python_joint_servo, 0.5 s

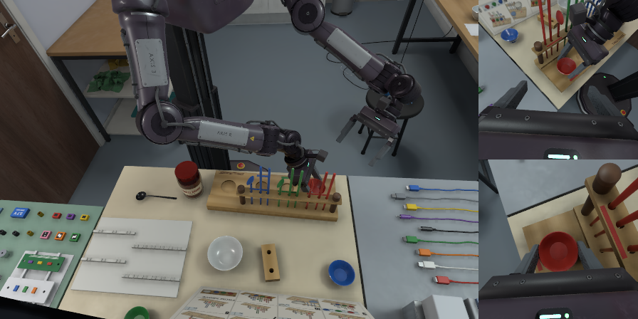R joints 21 33 -69 82 -6 -43 67, 474 -113 40, 49 9 -87, 18 -98 1, 67. L joints 40 -16 38 32 -46 -88 -79, 542 -8 157, -24 -66 -71, -94 34 0, 110. Torso joints 946. Base. Camera 623 -640 831, -41 49 -77, 82 57 -9
right.servo_j([0.367, 0.568, -1.206, 1.423, -0.099, -0.755, 1.174])
right.gripper.move(0.067)
left.servo_j([0.704, -0.271, 0.662, 0.554, -0.804, -1.531, -1.377])
left.gripper.move(0.110)
torso.move(0.946)
base.move(0.000, 0.000, 0.000)

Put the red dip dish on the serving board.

right.servo_j([0.368, 0.566, -1.212, 1.419, -0.094, -0.754, 1.168])
right.gripper.move(0.078)
left.servo_j([0.703, -0.273, 0.663, 0.558, -0.807, -1.534, -1.374])
